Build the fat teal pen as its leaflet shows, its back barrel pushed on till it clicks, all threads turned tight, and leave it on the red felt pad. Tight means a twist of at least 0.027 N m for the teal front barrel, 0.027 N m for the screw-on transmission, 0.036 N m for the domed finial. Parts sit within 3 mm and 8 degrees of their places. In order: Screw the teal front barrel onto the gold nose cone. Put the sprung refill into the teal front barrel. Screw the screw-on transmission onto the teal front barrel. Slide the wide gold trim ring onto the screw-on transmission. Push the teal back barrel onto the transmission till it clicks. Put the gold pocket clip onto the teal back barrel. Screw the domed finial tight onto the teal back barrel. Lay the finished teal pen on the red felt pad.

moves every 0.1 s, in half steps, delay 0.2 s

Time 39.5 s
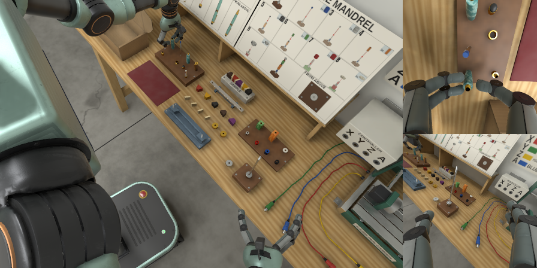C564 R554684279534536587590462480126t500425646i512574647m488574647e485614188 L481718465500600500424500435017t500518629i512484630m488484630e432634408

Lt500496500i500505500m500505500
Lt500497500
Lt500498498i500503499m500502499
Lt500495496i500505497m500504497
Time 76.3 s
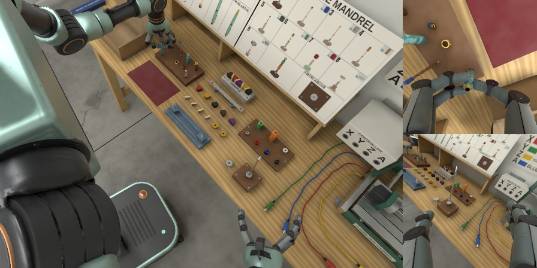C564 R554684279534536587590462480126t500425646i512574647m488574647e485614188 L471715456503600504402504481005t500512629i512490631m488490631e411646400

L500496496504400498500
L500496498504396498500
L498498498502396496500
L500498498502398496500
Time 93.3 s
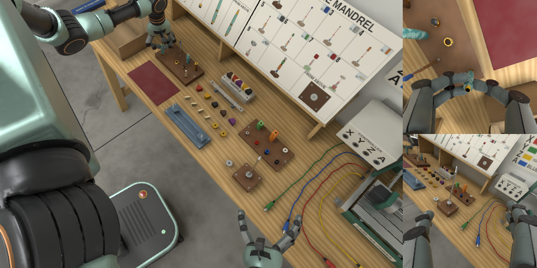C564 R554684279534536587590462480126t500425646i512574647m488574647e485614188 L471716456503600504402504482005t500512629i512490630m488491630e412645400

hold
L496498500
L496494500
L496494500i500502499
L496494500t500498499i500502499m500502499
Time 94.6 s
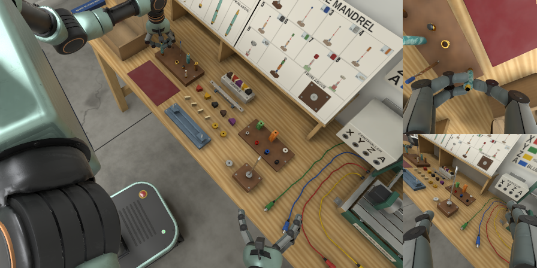C564 R554684279534536587590462480126t500425646i512574647m488574647e485614188 L471715456503600504402504482005t500512630i512490631m488490631e411645400

L498504500
hold
hold
L498498498502458498500
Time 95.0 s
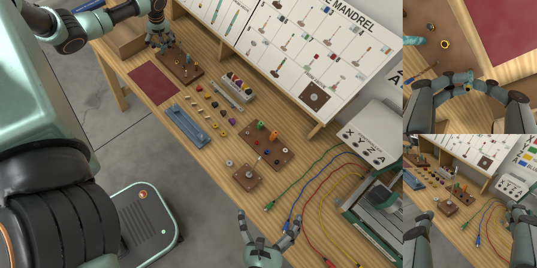C564 R554684279534536587590462480126t500425646i512574647m488574647e485614188 L471715456503600504402504482005t500512630i512490631m488490631e411645400

L498498498502418498500
L498498498502400496500
L500498498502396496500
L500500498504398498500
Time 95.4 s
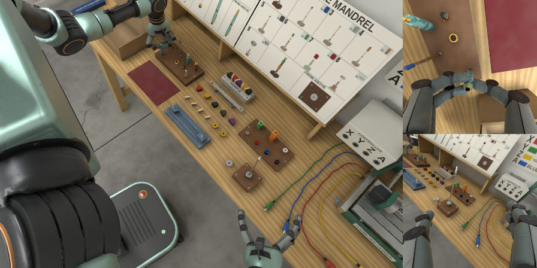C564 R554684279534536587590462480126t500425646i512574647m488574647e485614188 L471715456502600507421505439005t500512630i512490631m488490631e411646399

L500498498504398498500
L500498498502398496500
L500498500502406496500
L500504500502438498500
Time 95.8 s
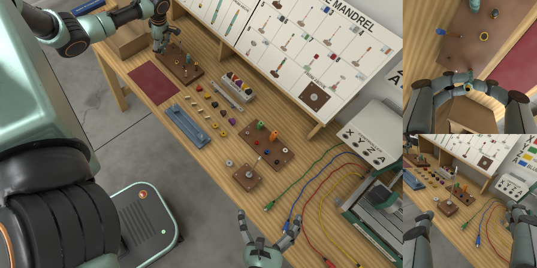C564 R554684279534536587590462480126t500425646i512574647m488574647e485614188 L471715456498600509482508402005t500512630i512490631m488490631e413646398

L498508500500482500500
L496506498498538502500
L494504500498580502500
L494504500498600502500t500497498
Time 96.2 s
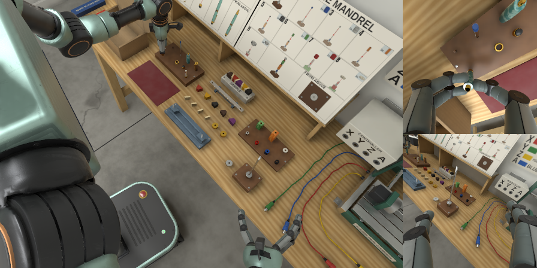C564 R554684279534536587590462480126t500425646i512574647m488574647e485614188 L471716456497600509498509400005t500512630i512490630m488490630e415646398

L494504500498606502500
L494504500496604504500m500503499
L494504502496604504500i500503499
L494504502496606504500
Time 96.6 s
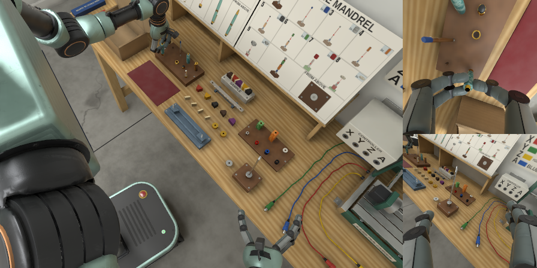C564 R554684279534536587590462480126t500425646i512574647m488574647e485614188 L471716456501600508433507426005t500512629i512490630m488490630e412646398

L494502502498600504500
L496498500498564502500
L496494500498518500500
L496494500500464498500
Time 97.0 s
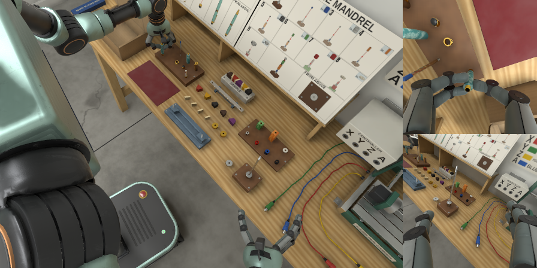C564 R554684279534536587590462480126t500425646i512574647m488574647e485614188 L471716456503600505402504480005t500512629i512490630m488490630e411646400

L498496498502422498500t500498499i500502499m500502499
L498498496502402498500
L500498496504396498500
L500498498504396496500t500497499
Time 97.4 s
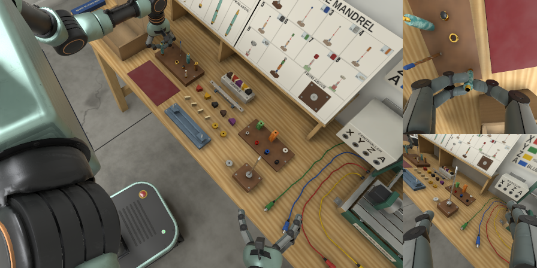C564 R554684279534536587590462480126t500425646i512574647m488574647e485614188 L471716456502600506420505440005t500512629i512490631m488490631e411646399

L500498498502398496500
L500498500502400496500
L502498500502404498500
L500504500502438498500
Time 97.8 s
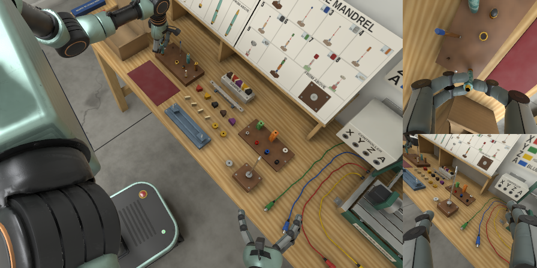C564 R554684279534536587590462480126t500425646i512574647m488574647e485614188 L471715456498600509483508402005t500512630i512490631m488490631e413646398

L498508500502482500500
L496506498500538500500t500498499
L494504498498580502500
L494504500496602504500
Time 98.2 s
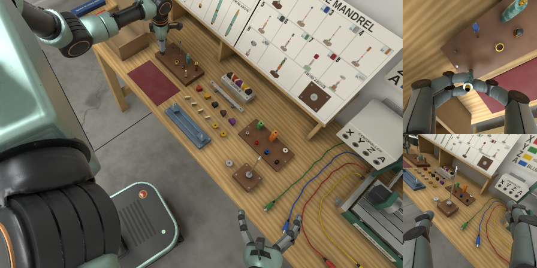C564 R554684279534536587590462480126t500425646i512574647m488574647e485614188 L471716456497600509499509400005t500512629i512490630m488490630e415646398

L494504500496606504500
L494504502496606504500t500497498m500503499
L494504502496604504500
L494504502496604504500
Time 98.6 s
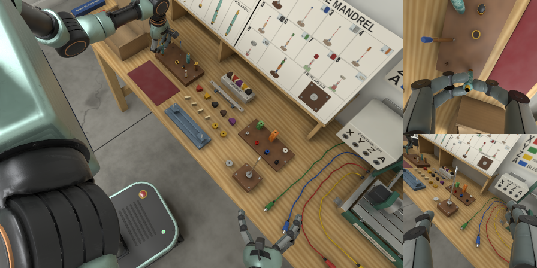C564 R554684279534536587590462480126t500425646i512574647m488574647e485614188 L471716456501600508432506427005t500512629i512490630m488490630e412646399

L494502502496600502500i500503499
L496498500498562502500
L496494500500520500500
L498494498500464498500t500497499i500503499
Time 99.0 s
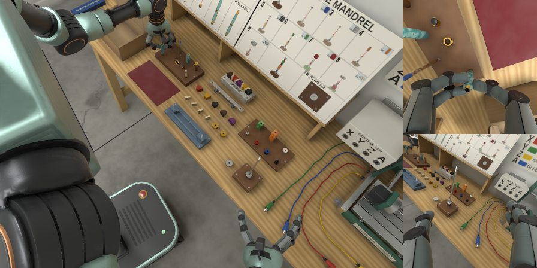C564 R554684279534536587590462480126t500425646i512574647m488574647e485614188 L471716456503600504402504480005t500512629i512490630m488490631e412645400

L498494498502422498500t500498499i500502499m500502499
L498496496502402498500
L498498496504398498500
L500498498504398496500m500503498
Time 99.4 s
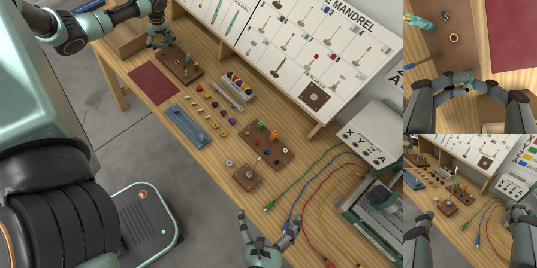C564 R554684279534536587590462480126t500425646i512574647m488574647e485614188 L471716456502600507421505439005t500512629i512490631m488490631e411646399

L502498500502398496500
L500498500502398496500
L500500498502404498500
L500504500502440498500
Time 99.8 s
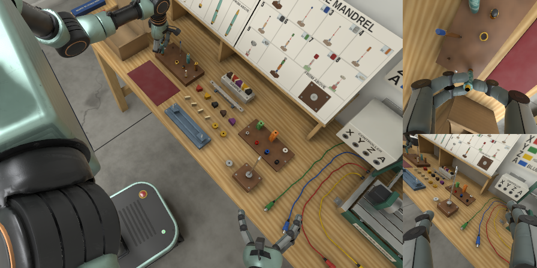C564 R554684279534536587590462480126t500425646i512574647m488574647e485614188 L471716456497600509492508401005t500512629i512490631m488490631e413646398

L498508500502484500500
L496506498500538500500m500502499
L494504498498580502500t500497499i500502499
L494504500496600504500i500503499m500503499
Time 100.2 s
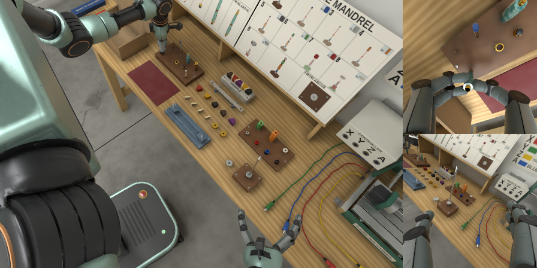C564 R554684279534536587590462480126t500425646i512574647m488574647e485614188 L471716456497600509499509400005t500512629i512490630m488490630e415646398

L494504502496604504500
L494504502496604504500
L494504502496604504500
L494504502496606504500
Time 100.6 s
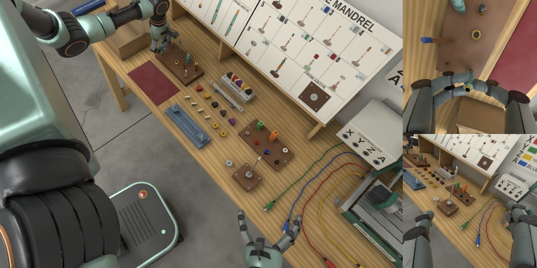C564 R554684279534536587590462480126t500425646i512574647m488574647e485614188 L471716456501600507426506433005t500512629i512490630m488491630e412646399

L494504502496598502500
L494504502498564502500
hold
L496502500500506500500
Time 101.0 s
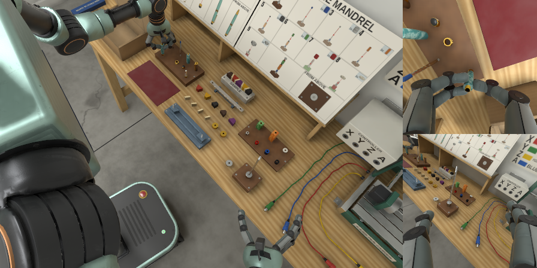C564 R554684279534536587590462480126t500425646i512574647m488574647e485614188 L471716456503600504402504480005t500512629i512490630m488490630e412645400

hold
hold
L496498500
L496492500500494500500
L496492498500460500500
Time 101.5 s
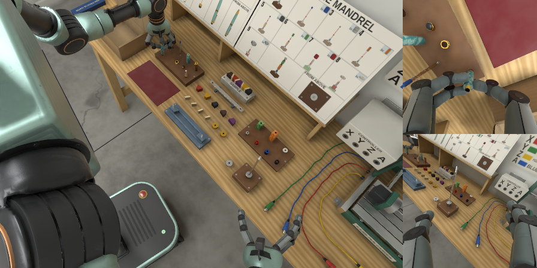C564 R554684279534536587590462480126t500425646i512574647m488574647e485614188 L471716456503600504402504482005t500512629i512490631m488490631e412645400

L498494498502422498500t500498499i500502499m500502499
L498496496504402496500
L500496496504398496500
L500496498502398496500
